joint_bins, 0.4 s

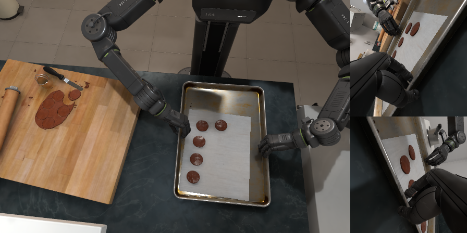R joints 61 54 -77 102 -85 37 110, 535 -133 928, 48 13 -87, -10 99 9, 9, tips 13 26 104, 18 49 107, 1 47 104, -10 43 102, -23 45 92. L joints 62 50 -72 81 117 -53 -88, 569 179 926, 31 -20 -93, 9 98 -18, 9, tips 13 -26 104, 17 -49 106, 3 -47 104, -11 -43 102, -24 -46 92. Torso joints 753. Camera 773 -121 1721, -36 -5 -93, -10 100 -1

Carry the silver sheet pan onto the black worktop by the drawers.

128 128 128 128 128 128 128 66 128 129 129 128 129 127 129 130 129 128 133 128 128 132 128 128 128 128 128 128 128 128 63 128 128 129 128 126 128 128 125 129 128 125 128 129 124 128 128
